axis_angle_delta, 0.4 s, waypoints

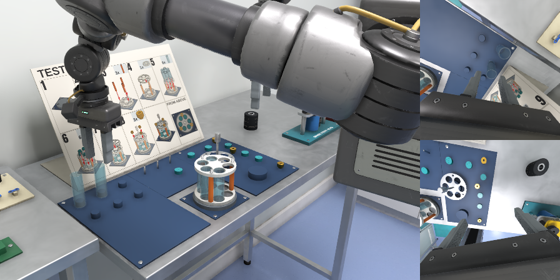R 450 -210 145, 0 0 -100, 21 -98 0, 104. L 632 197 89, 0 0 -100, 99 12 0, 40. Base. Camera -13 726 492, 51 -76 -42, -83 -56 1

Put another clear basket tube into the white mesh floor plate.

right position: 0.0 0.0 0.0
left position: 0.3 0.0 -2.1; rotation: 0.26 -0.96 0.12 0.3
base: 0.0 0.0 0.0
